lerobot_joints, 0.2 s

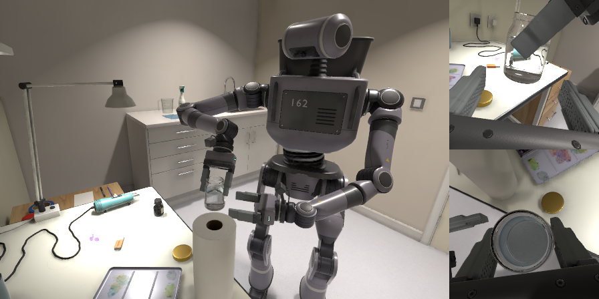R joints 58 60 -71 123 -139 72 63, 471 -249 199, 57 4 -82, 5 -100 -2, 66. L joints 37 -1 -59 57 -47 36 -105, 458 -178 158, 12 -99 -1, -99 -12 1, 94. Torso joints 389. Camera 1073 13 566, -88 -34 -33, -37 93 3
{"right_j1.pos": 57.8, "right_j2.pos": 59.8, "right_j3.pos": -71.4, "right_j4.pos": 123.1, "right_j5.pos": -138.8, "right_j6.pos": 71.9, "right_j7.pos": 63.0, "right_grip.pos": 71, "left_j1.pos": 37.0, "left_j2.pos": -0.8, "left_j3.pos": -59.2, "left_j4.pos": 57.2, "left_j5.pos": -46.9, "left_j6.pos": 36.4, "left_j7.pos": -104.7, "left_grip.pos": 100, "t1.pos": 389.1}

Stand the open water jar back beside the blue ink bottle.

{"right_j1.pos": 55.5, "right_j2.pos": 65.6, "right_j3.pos": -70.0, "right_j4.pos": 120.2, "right_j5.pos": -137.8, "right_j6.pos": 67.0, "right_j7.pos": 61.8, "right_grip.pos": 60, "left_j1.pos": 35.8, "left_j2.pos": 4.5, "left_j3.pos": -59.0, "left_j4.pos": 62.8, "left_j5.pos": -46.8, "left_j6.pos": 37.0, "left_j7.pos": -103.1, "left_grip.pos": 100, "t1.pos": 389.1}
